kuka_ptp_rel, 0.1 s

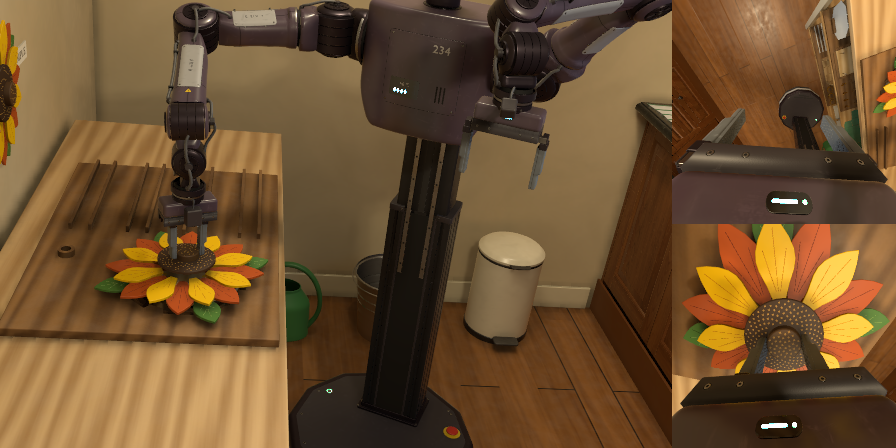R joints 86 62 -108 93 -68 -3 72, 463 -359 94, 0 0 -100, -75 67 0, 48. L joints -26 143 43 106 -77 44 144, 454 235 422, 0 0 -100, 0 -100 0, 110. Torso joints 861. Base. Camera 1788 412 980, -84 -29 -46, -37 92 10

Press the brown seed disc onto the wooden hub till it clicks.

R: GRIP(35.4)
